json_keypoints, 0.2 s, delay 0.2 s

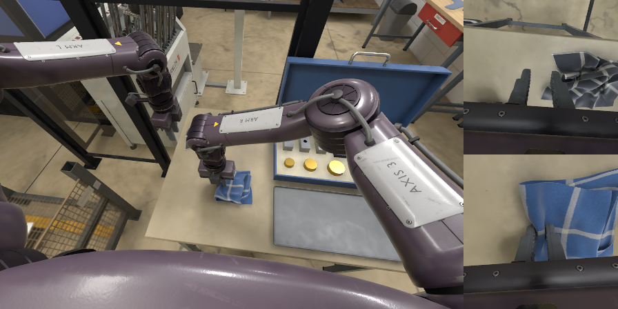R 427 85 15, 0 -9 -100, 0 -100 9, 14. L 537 263 137, 0 0 -100, 100 0 0, 28. Base. Head 7 56. Camera 127 11 648, 56 7 -83, 12 -99 0
{"right": {"points": [427.8, 96.7, 134.1, 427.5, 102.4, 13.0, 427.3, 68.4, 16.2]}, "left": {"points": [536.3, 263.2, 257.2, 560.5, 263.3, 137.2, 512.9, 263.4, 137.1]}, "base": [0.0, 0.0, 0.000], "head": [0.121, 0.969]}

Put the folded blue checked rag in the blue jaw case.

{"right": {"points": [428.3, 90.9, 132.3, 427.8, 93.6, 11.5, 427.7, 66.6, 14.0]}, "left": {"points": [536.5, 263.2, 257.1, 560.6, 263.3, 137.1, 513.0, 263.4, 137.0]}, "base": [0.0, 0.1, 0.001]}
